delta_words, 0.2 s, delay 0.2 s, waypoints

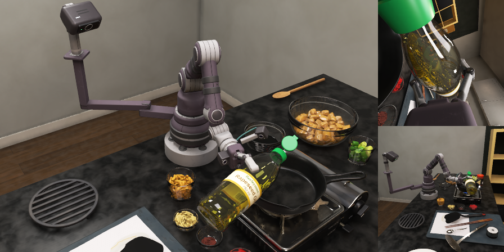R 137 556 630, 32 5 -94, -7 -99 -8, 72. Camera 765, 0 55 84, 100 0 0

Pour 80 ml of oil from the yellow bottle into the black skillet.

R right 1 up 4 near 1 tipnear 3 tipleft 3 close 6
